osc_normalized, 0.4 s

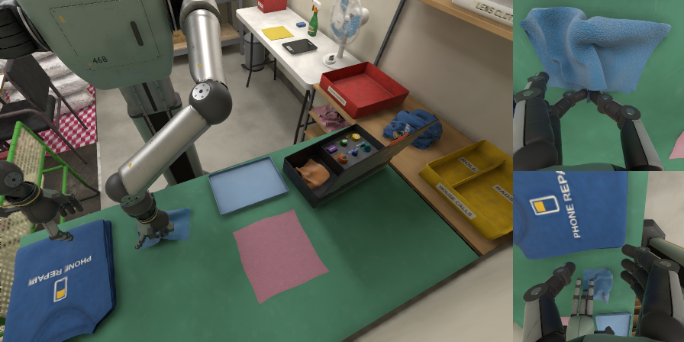R 404 -295 178, 0 0 -100, -100 0 0, 70, tips 0 -45 145, 23 42 147, 0 43 147, -23 43 147. L 473 -69 50, 0 -1 -100, 12 99 -1, 1, tips 0 -4 142, 23 -79 145, 0 -23 145, -23 -86 142. Base. Camera 863 120 820, -55 21 -81, 36 93 0

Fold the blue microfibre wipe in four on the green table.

[0.000, 0.000, 0.000, 0.000, 0.000, 0.000, -0.12, 0.000, 0.000, 0.000, 0.000, 0.000, 0.000, 0.000, 0.000, 0.000, 0.000, 0.000, 0.000, 0.008, 0.015, 0.055, 0.000, 0.000, 0.000, 1.00, 0.000, 0.000, 0.000, 0.000, 0.000, 0.000, 0.000, 0.000, 0.000, 0.000, 0.000, 0.000, 0.000, 0.000, 0.000]
